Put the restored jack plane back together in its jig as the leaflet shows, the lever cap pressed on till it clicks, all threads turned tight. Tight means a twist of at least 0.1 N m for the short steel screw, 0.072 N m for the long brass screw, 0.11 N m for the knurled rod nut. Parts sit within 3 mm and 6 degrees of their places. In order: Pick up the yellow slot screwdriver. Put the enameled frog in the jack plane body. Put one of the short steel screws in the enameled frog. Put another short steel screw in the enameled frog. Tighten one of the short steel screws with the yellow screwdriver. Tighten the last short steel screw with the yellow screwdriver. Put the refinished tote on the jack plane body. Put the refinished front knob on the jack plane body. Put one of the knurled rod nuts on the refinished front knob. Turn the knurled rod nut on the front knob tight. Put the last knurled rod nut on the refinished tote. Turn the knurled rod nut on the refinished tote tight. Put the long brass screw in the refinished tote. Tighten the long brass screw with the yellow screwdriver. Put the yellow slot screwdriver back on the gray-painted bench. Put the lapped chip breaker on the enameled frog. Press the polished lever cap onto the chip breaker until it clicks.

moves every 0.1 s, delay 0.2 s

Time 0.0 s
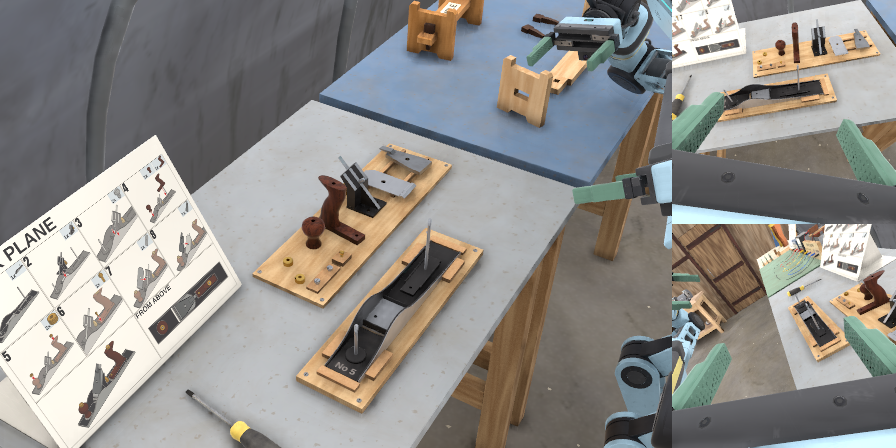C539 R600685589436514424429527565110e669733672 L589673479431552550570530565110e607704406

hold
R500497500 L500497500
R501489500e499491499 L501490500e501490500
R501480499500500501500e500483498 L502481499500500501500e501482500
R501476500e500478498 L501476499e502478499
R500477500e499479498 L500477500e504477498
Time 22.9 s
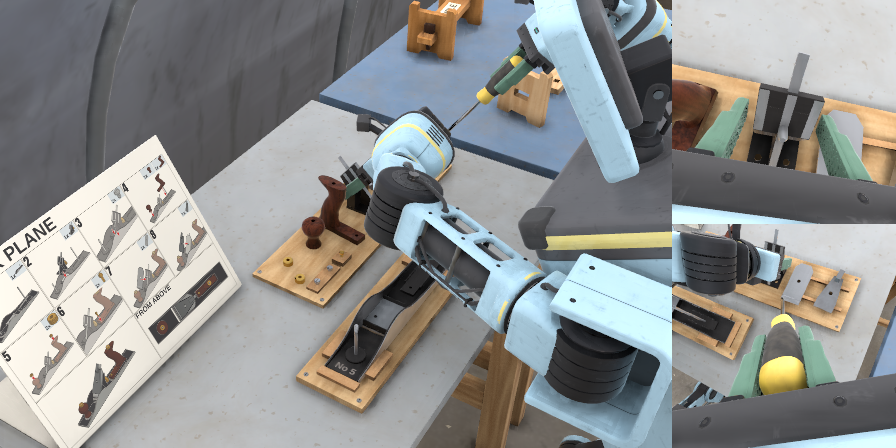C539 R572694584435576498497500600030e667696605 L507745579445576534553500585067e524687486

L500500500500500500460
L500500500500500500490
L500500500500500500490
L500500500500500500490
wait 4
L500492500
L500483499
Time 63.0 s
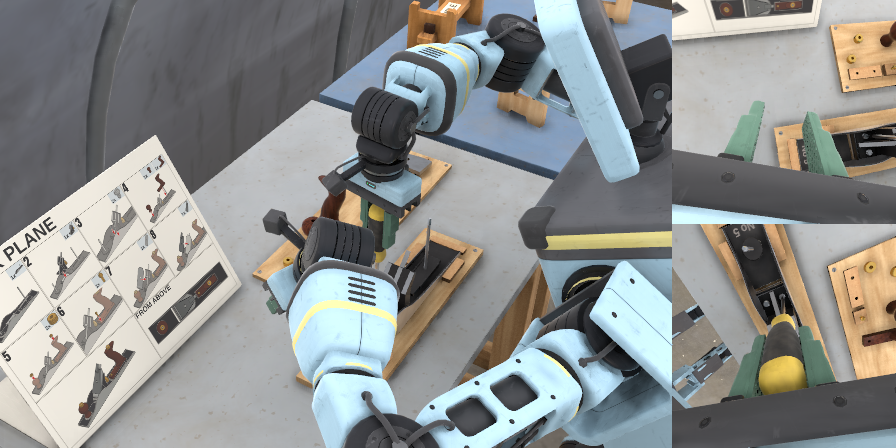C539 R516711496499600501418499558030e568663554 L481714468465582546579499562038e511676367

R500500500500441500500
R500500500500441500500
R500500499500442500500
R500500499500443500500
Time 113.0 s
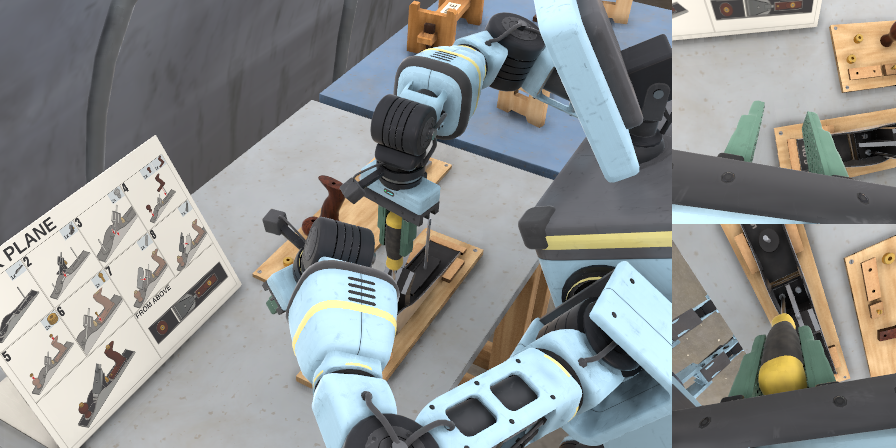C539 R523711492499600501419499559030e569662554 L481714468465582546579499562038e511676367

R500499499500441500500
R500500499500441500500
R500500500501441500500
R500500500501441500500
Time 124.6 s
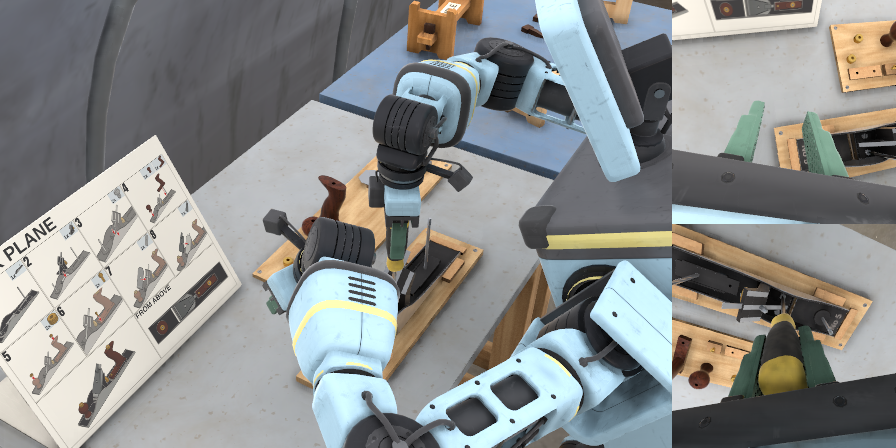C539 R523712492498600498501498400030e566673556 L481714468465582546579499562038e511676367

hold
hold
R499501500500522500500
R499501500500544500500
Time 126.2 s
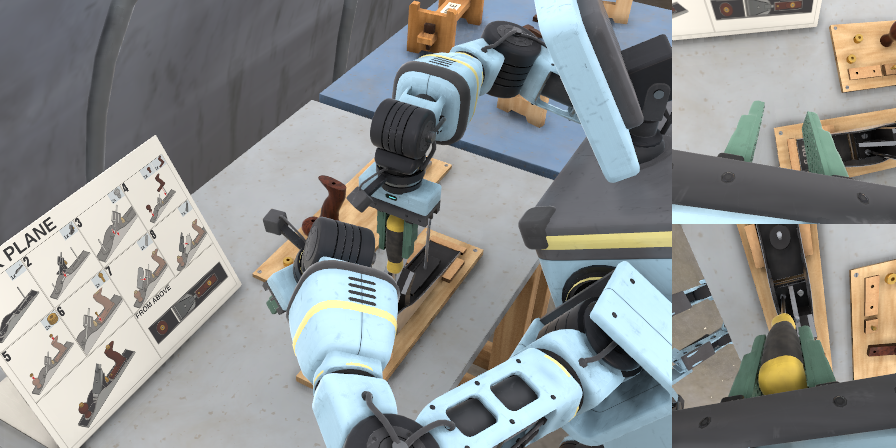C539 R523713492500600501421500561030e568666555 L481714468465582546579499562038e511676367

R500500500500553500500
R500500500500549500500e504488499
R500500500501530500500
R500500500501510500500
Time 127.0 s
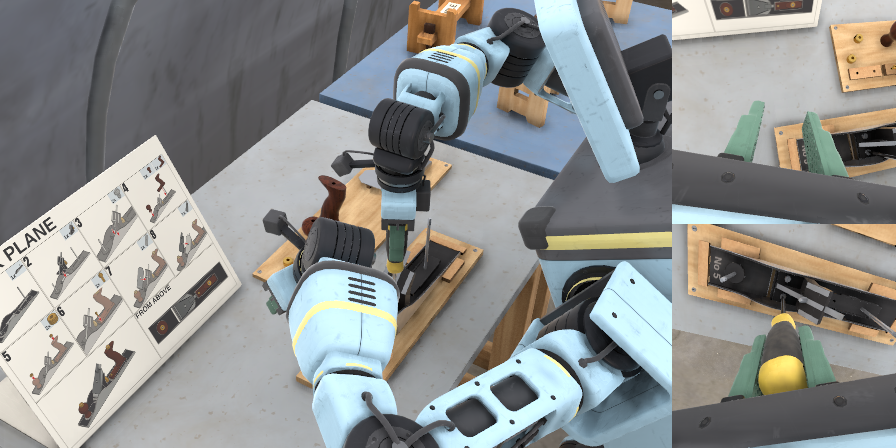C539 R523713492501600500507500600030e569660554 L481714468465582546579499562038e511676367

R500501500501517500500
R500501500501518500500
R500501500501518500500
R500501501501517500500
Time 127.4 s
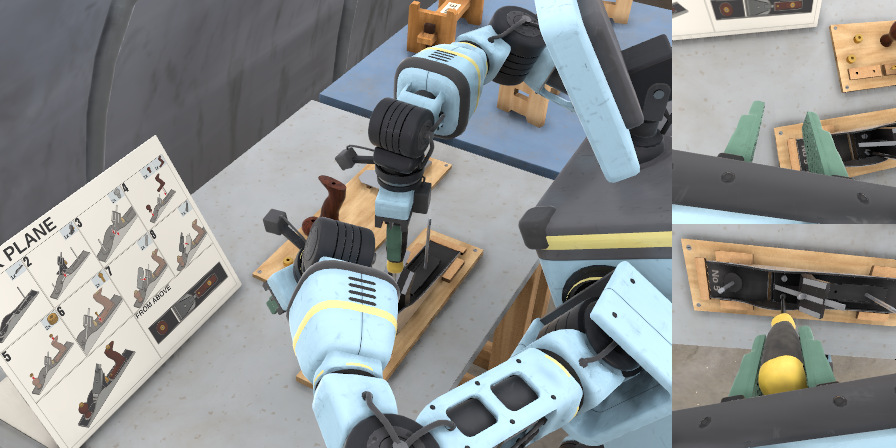C539 R523713492501600499528500596030e570659554 L481714468465582546579499562038e511676367

R500501501501510500500
hold
R500501501501501500500
hold
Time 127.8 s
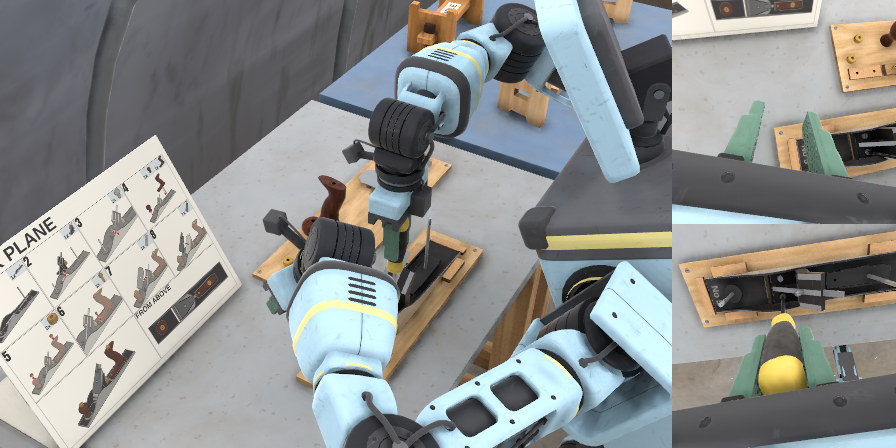C539 R523713492501600499545500589030e570658554 L481714468465582546579499562038e511676367

hold
R499497501501496500500
R500491501501492500500
R502477504501493501500
R505467509501496503500
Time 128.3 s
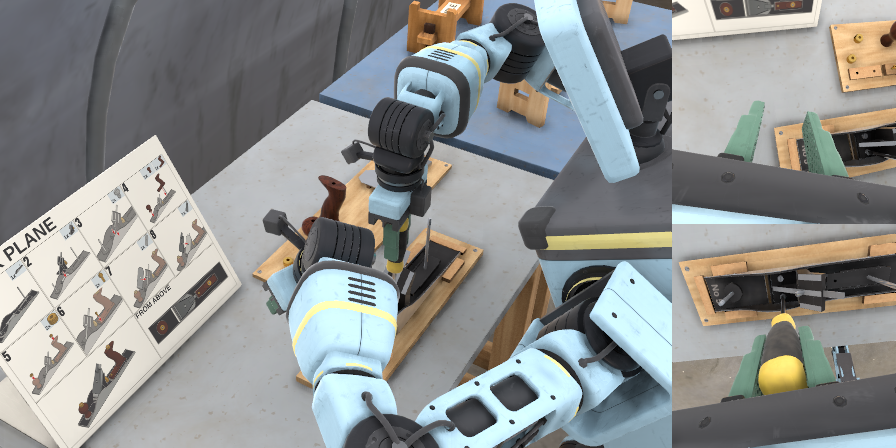C539 R523712492501600499542500591030e570658554 L481714468465582546579499562038e511676367

R511463520501496506500
R517464530501495508500 L501500501
R520468538501494509500 L503501509500499500500
R522471541502494509500 L505502518500498500503
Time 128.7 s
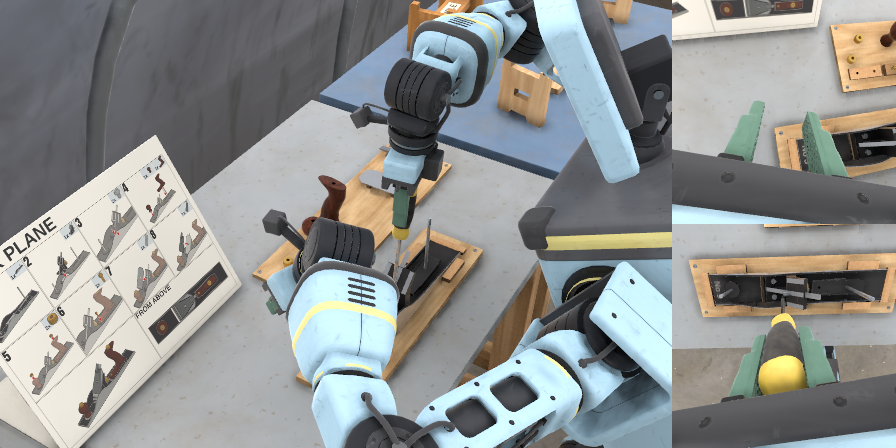C539 R526698498494600501535501594030e575652558 L481714467465582546579499562038e511676367

R523478543502495509500 L508504530499498500500
R524483544502494509500 L511505540499497500505e478481542
R525487546501494509500 L513507547500496500500e478479551
R525490546501495509500 L514506550500496500500e481480556
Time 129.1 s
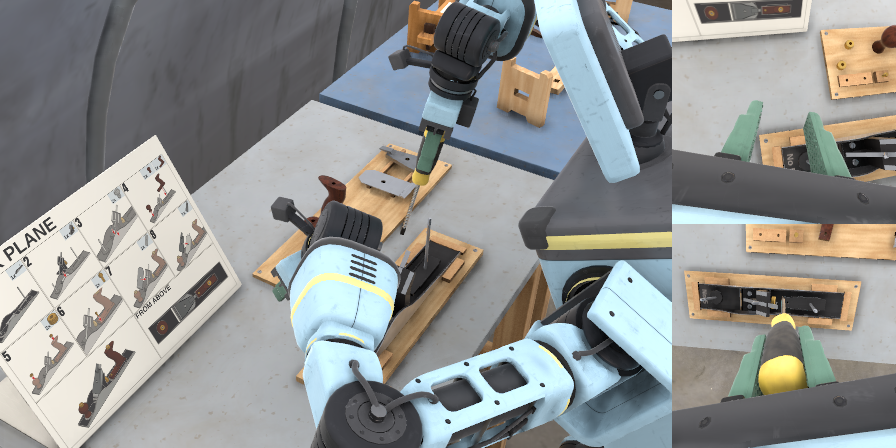C539 R536687517479598502526503596030e590647575 L483716478464582544577499564043e507672374

R526493546502494509500 L515506551500497500500e485484561
R526494546502494509500 L515506551500497500500e489488561
R526495546502495509500 L515506551501496500500e493492560
R526497546502495509500 L515506551501496500504e498495562
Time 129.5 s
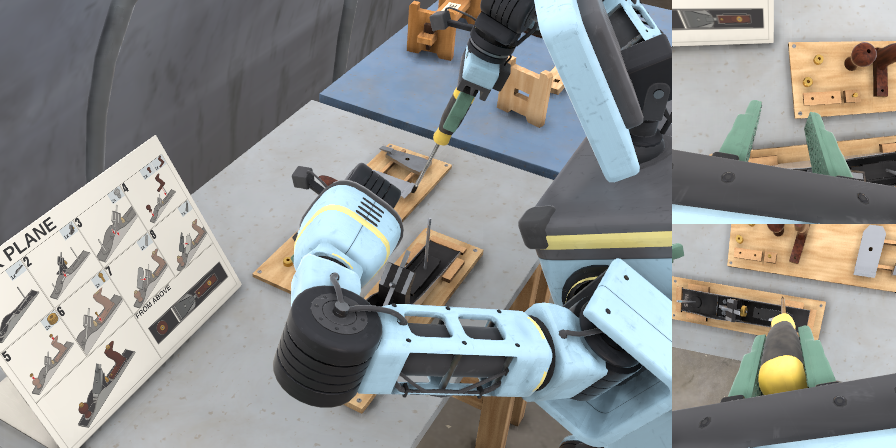C539 R546682538465594502517504599030e610651593 L489718500462582542573499568043e498664399

R526499546502494509500 L514506551500496500500e502497560
R526502546502494510500 L514507551500497500500e506500559
R525508545502494510500 L515506552500497501500e510501557
R524514543501494509500 L515505551500496501500
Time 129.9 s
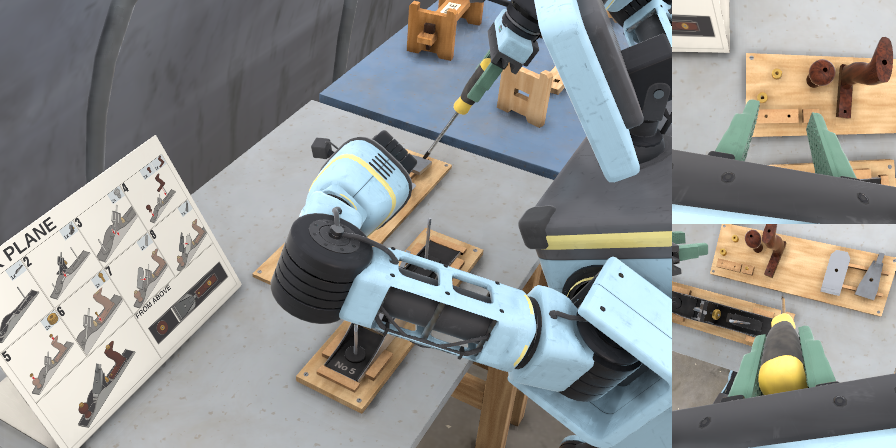C539 R558682559452587501508503600030e635661604 L495721523459582540569499573047e496661426

R522521539501495509500 L514506548500496500500
R519523534502496509500 L512505544501497500503
R514519525501497507500 L510504534501498500500
R509513516501497504500 L506502522
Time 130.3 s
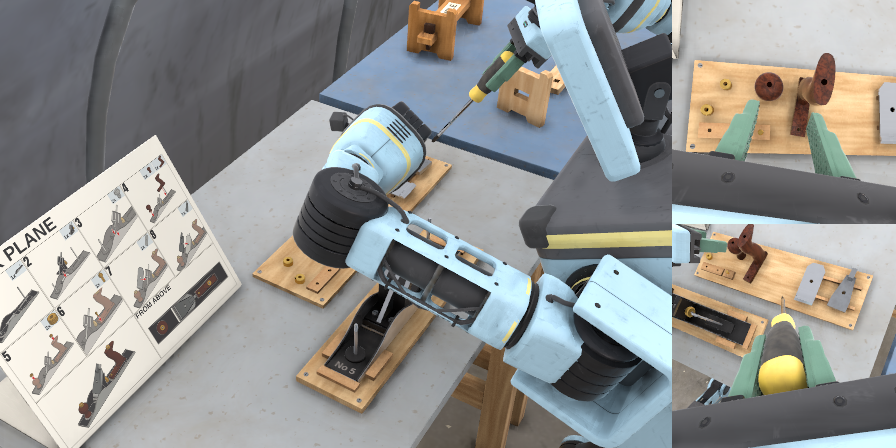C539 R567689577439580498499502600030e663676606 L501724545457582537565499576047e501663450

R504506507 L502501510
R501502502
hold
L500500500
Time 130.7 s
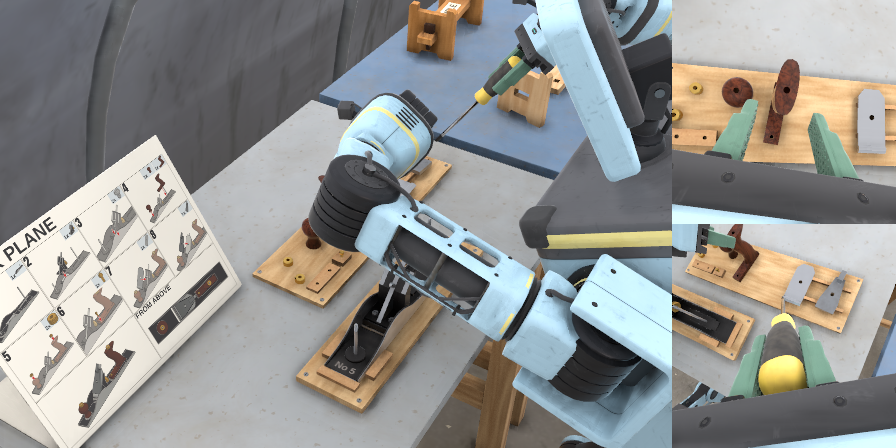C539 R571694583435576497495500600030e676682602 L503725554456582537564499577050e506666461

hold
hold
R500500500500500501500
hold
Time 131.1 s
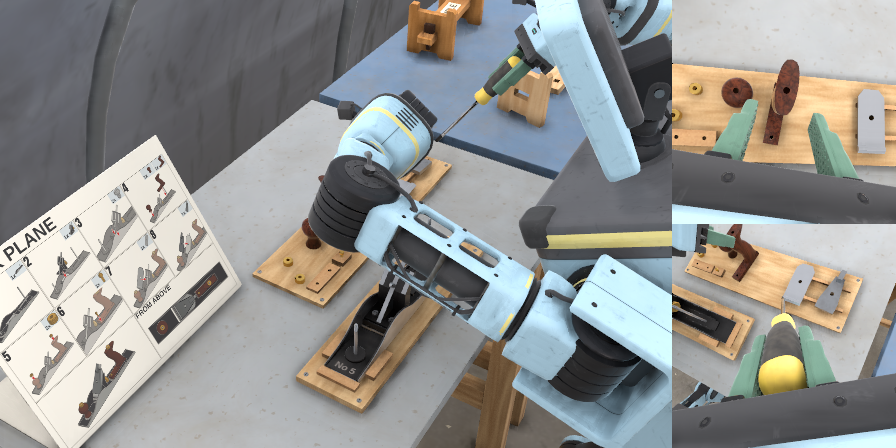C539 R571694584436576497496500600030e676682602 L503725554456582537564499577050e506666461

hold
L497506502500499500500
L494512505e501504503
L492517507
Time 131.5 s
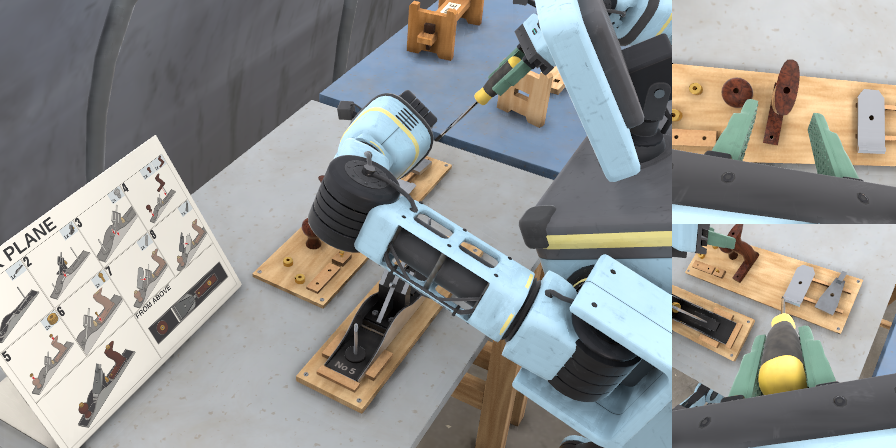C539 R571694584435576497496500600030e676682602 L503725554456582537564499577050e506666461

L491518508501500501500
L492519507
L492515507
L492514506
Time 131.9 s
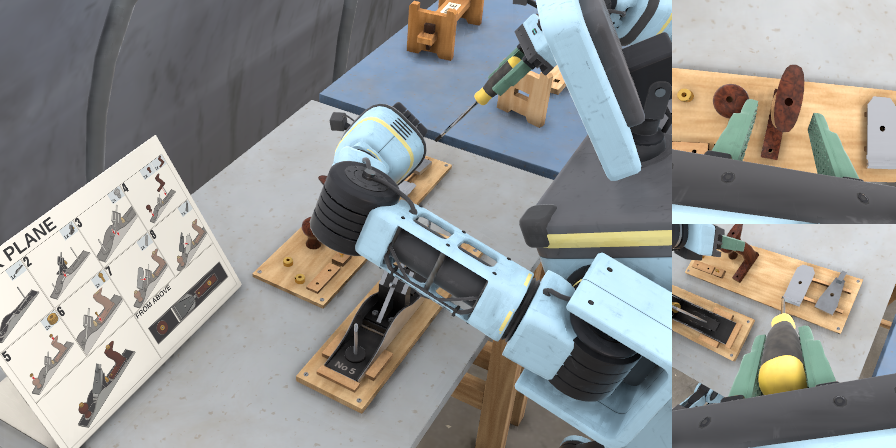C539 R571694584435576497496500600030e676682602 L499732557456582537563499578050e506670463

L494512505
L497507503
L499501501
hold
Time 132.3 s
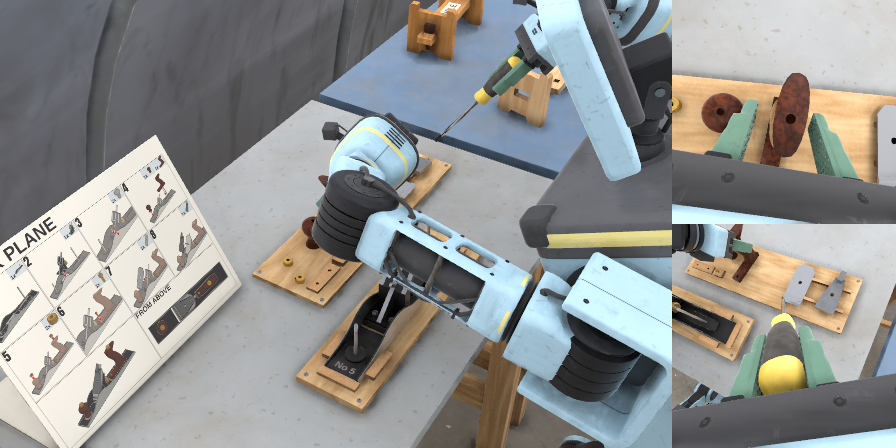C539 R571694584435576497496500600030e676682602 L496738559455582537563499578050e507674465

L500500500500500500460
L500500500500500500460
L500500500500500500460
L500500500500500500465
hold
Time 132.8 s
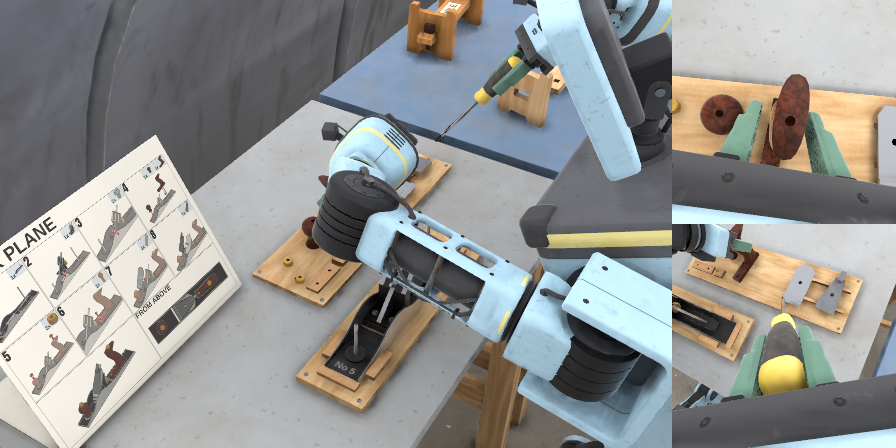C539 R571694584435576497496500600030e676682602 L496738559455581537563499578035e507675466

hold
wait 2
L500492500
L501484499
R500499499 L503473497500505500500
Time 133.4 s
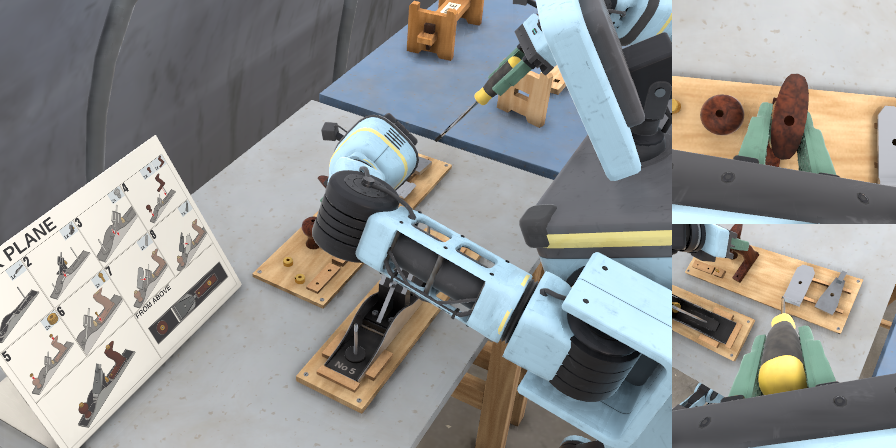C539 R571694584435576497496500600030e676682602 L496738559455581537563499578024e507675466

L506466493500511500500
L512467486500520500500e488480470
L518473480500529500500e484484461
R500500500 L520477479500533500500
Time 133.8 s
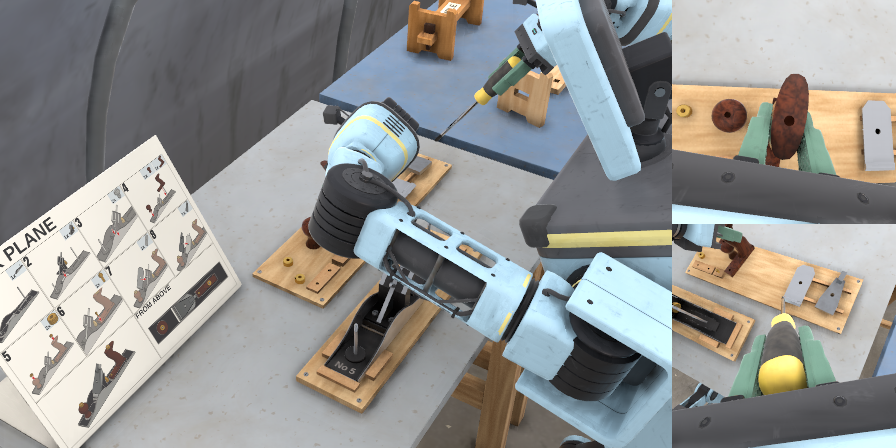C539 R571694583435576497496500600030e676682602 L497727558458581541569499572024e505669461

L521481478500534499500
L521481479500534499500
L521484478500534500500
L521484477500534500500
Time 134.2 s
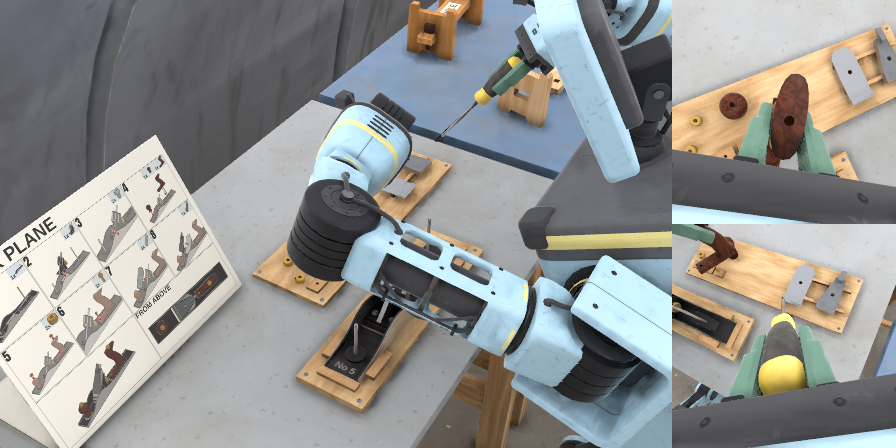C539 R571694583435576497496500600030e676683602 L506717549481581555594500533024e499665444

L521483476500534500500
L521483477500533499500
L519485478500530499500
L515488482500523500500e497505493
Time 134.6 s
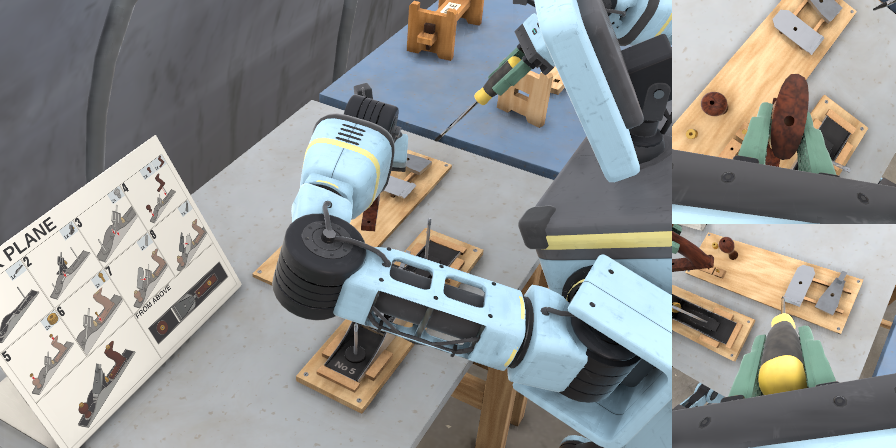C539 R571694583435576497496500600030e676683602 L515709539509581558599501483024e495668432

L510492487500516500500e499501496
L505495493
hold
L501501500500501500500
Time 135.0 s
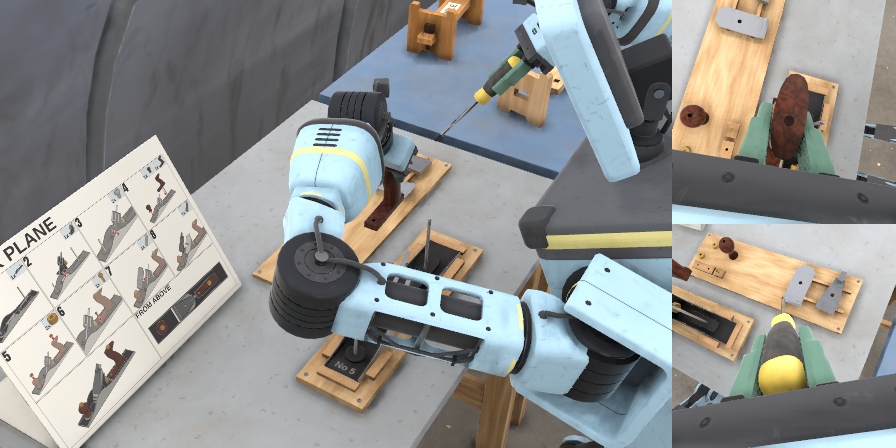C539 R571694583435576497496500600030e676682602 L522704531529581551586501450024e494671429

hold
hold
L507500499
L516500497499500500500
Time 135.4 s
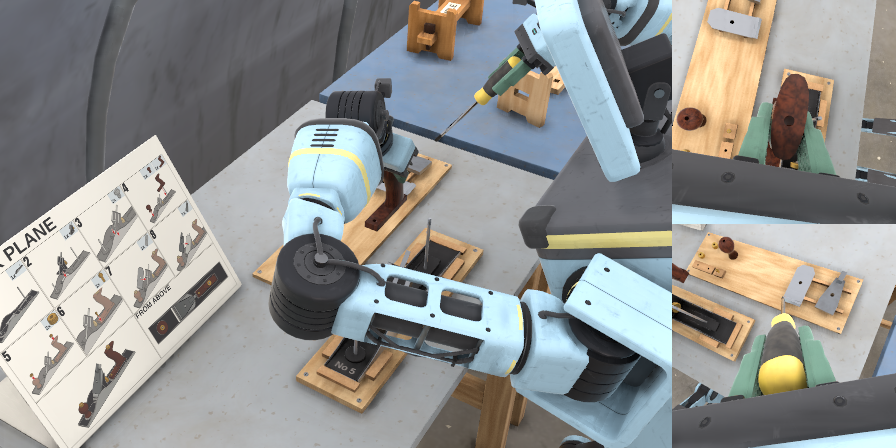C539 R571694583435576497496500600030e676682602 L523704531530581550585501448024e494671428

L527500494
L534501492499500500500
L529504493
L520507495
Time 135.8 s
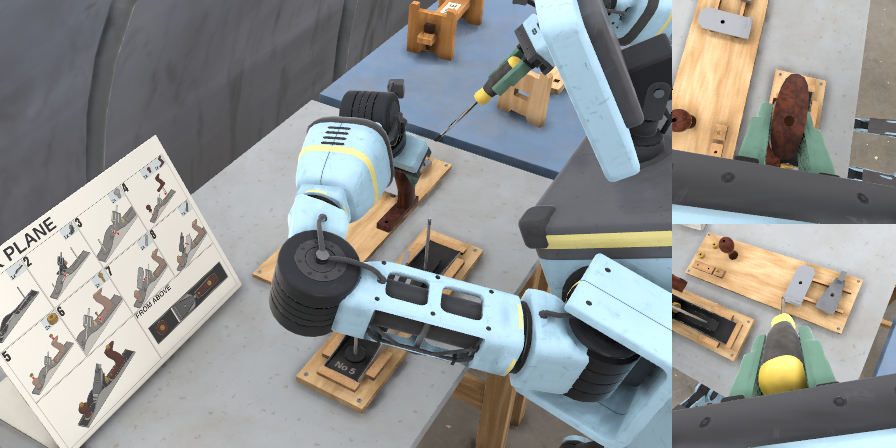C539 R571694583435576497496500600030e676682602 L529704530530581550585501448024e494670429

L510509497
L503509499
L500505500
hold
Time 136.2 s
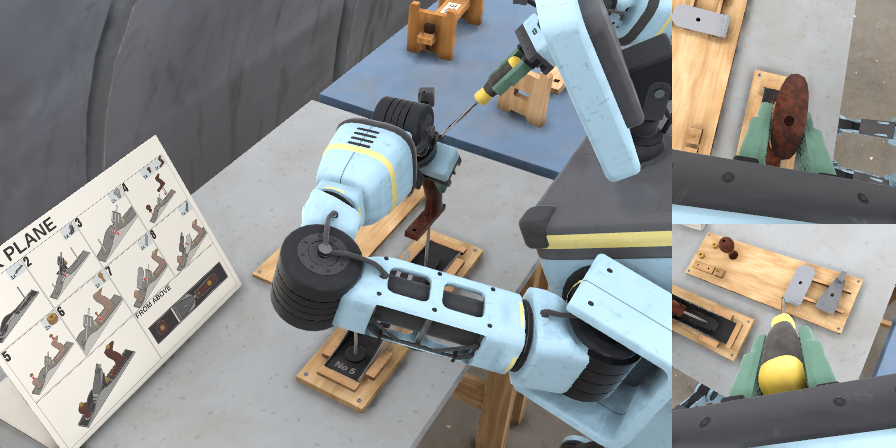C539 R571694583435576497496500600030e676682602 L539707528530582549585500448024e494669430

hold
hold
L500506500
L500513500e499503500
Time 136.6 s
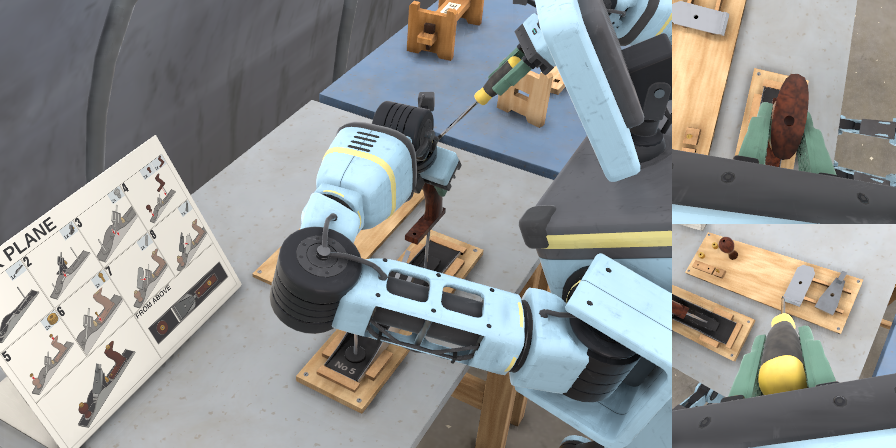C539 R571694583435576497496500600030e676682602 L539708528530582549585500447024e494670430

L500521500e499506500
L500527499
L501530499
L501529500
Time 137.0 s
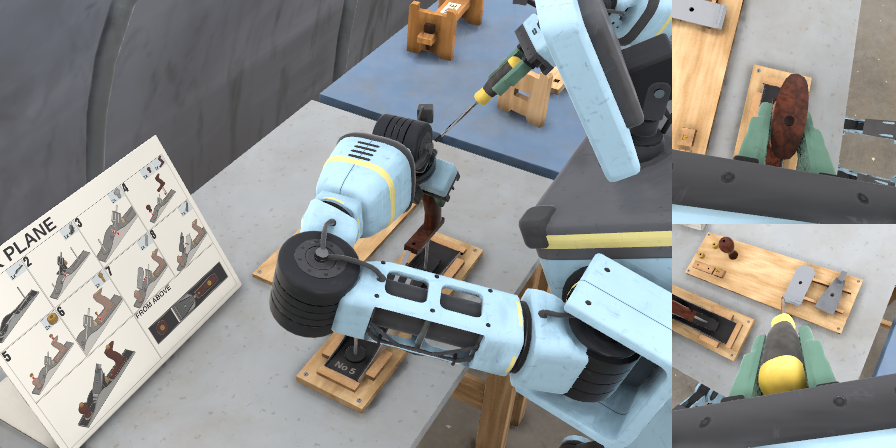C539 R571694583435576497496500600030e676682602 L539715528530582549585500448024e494672430

L500527499
L500524499500500499500
L501519499
L501513500
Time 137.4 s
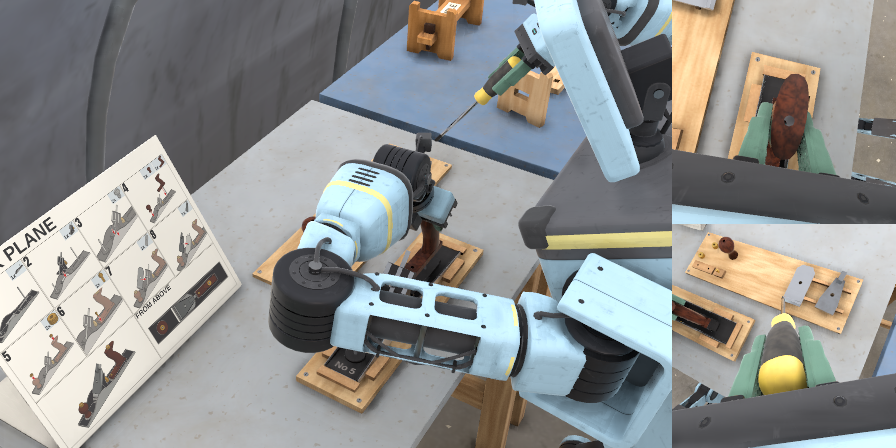C539 R571694583435576497496500600030e676683602 L539728528530582549585500448024e493678430

L501507500
hold
L501500499
hold
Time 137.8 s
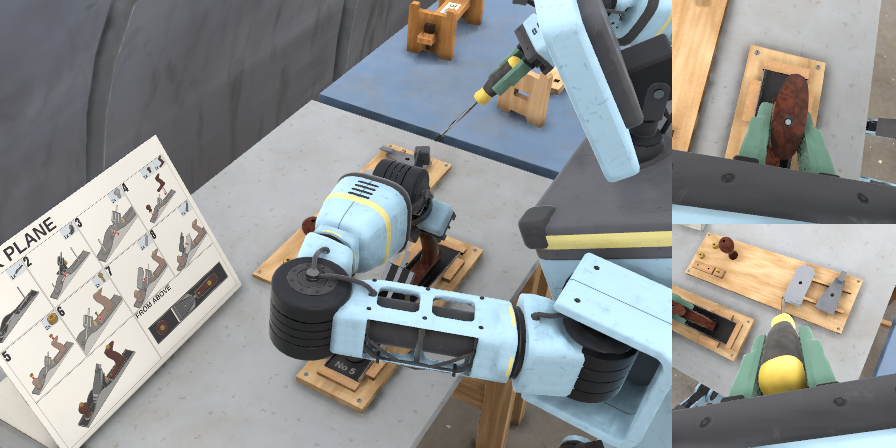C539 R571694583435576497496500600030e676683602 L539733528530582549585500448024e492682430

hold
L500502500
L499505500500499500500
L499506500
L500505500e500499500
hold
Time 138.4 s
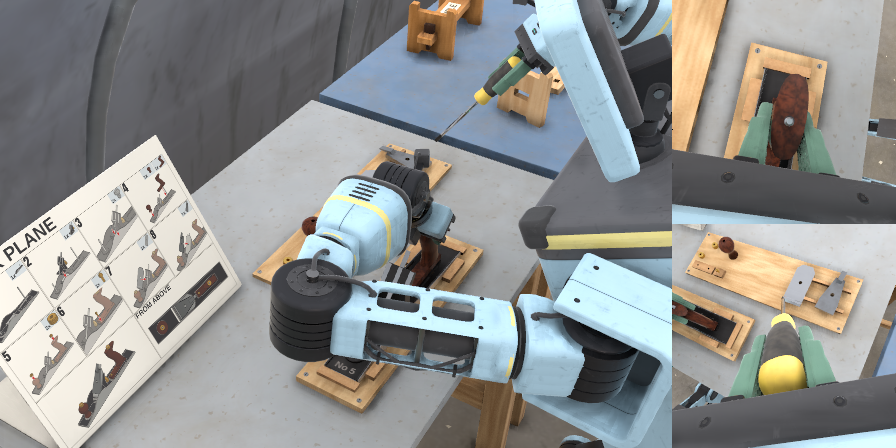C539 R571694583435576497496500600030e676683602 L539734528530582550586500448024e492682430

hold
L500501500
L500499500
L500500500
L500501500
L500503500
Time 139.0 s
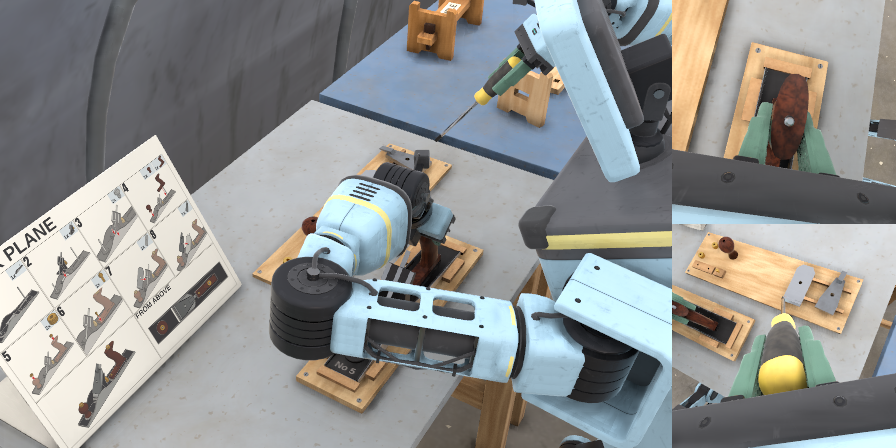C539 R571694583435576497496500600030e676683602 L539735528530582550586501448024e492682431

L500504500
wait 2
L500502500
L500499500
L500500500
L500501500
L500503500
L500504500
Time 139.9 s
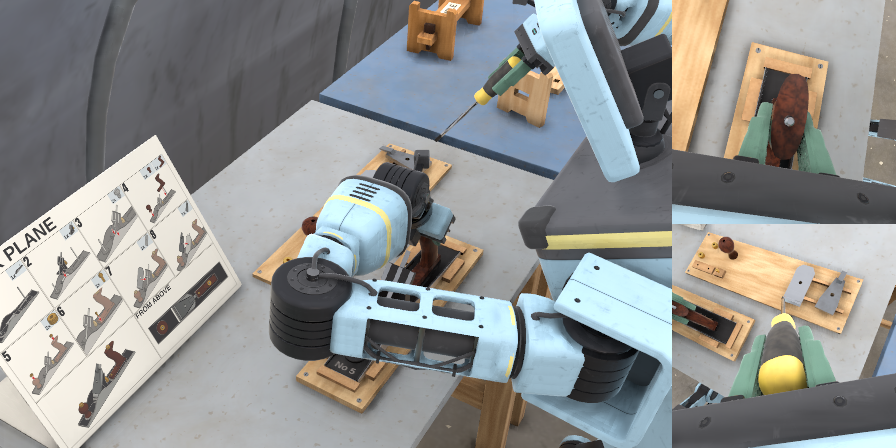C539 R571694583435576497496500600030e676683602 L539735528529582550586501448024e492682431

hold
L500503500500500500500
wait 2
L500500500
hold
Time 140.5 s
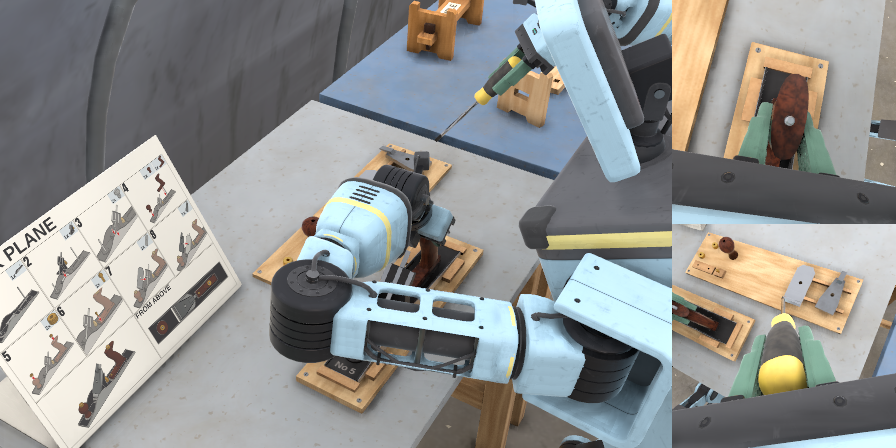C539 R571694583435576497496500600030e676683602 L539735528530581550586501448024e492683430

hold
hold
L500500500500500500520
hold
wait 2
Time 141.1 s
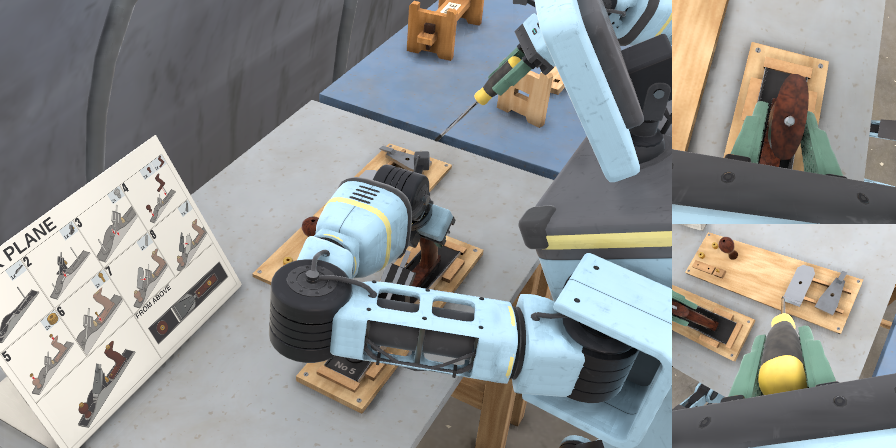C539 R571694583435576497496500600030e676683602 L539735528530581550586501448039e492683430

L499498499
L498493498
L497484495
L495472492
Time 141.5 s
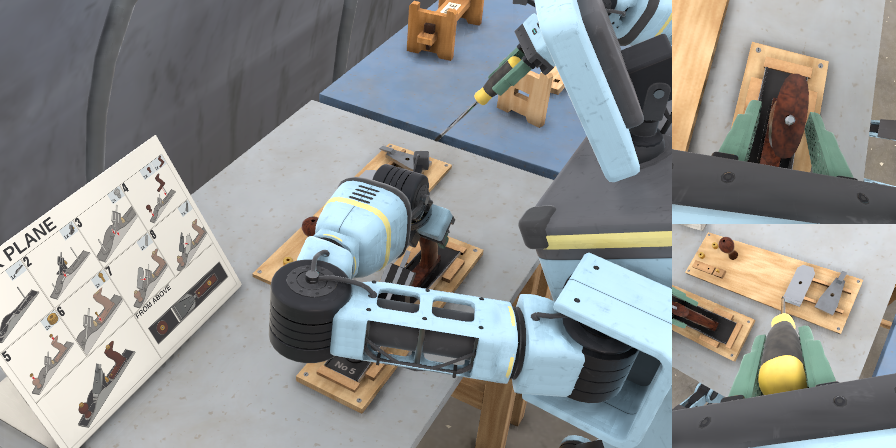C539 R571694583435576497496500600030e676683602 L538734528530581550586501448044e492683430

L490463493500498500500
L482461498500493500500
L472469505500485500505e502480490
L461487514500477500500e502485496
